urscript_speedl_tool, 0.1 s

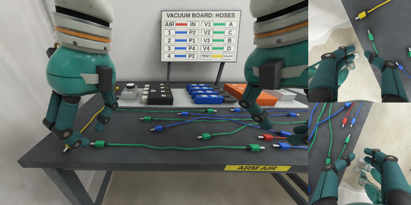R 218 128 145, 41 91 -4, 41 -22 -89, 21, tips 0 -20 145, 12 18 146, -12 19 147. L -123 149 158, -24 97 -1, 47 12 87, 22, tips 0 20 145, 12 -19 146, -12 -19 146. Base. Head 0 29. Camera 247, 0 48 88, 100 0 0

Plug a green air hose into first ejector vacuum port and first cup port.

speedl(in_tool([0.000, 0.000, 0.000, 0.00, 0.00, 0.00]), a=5) # right
rq_move(212) # right
set_thumb([0.000, 0.000, 0.000]) # right
set_index([0.000, 0.000, 0.000]) # right
set_middle([0.000, 0.000, 0.000]) # right
speedl(in_tool([0.044, 0.053, 0.033, 0.28, 0.53, -0.03]), a=5) # left
rq_move(211) # left
set_thumb([0.000, 0.000, 0.000]) # left
set_index([0.000, 0.000, 0.000]) # left
set_middle([0.000, 0.000, 0.000]) # left
set_base([0.000, 0.000, 0.00])
set_head([0.00, 0.00])
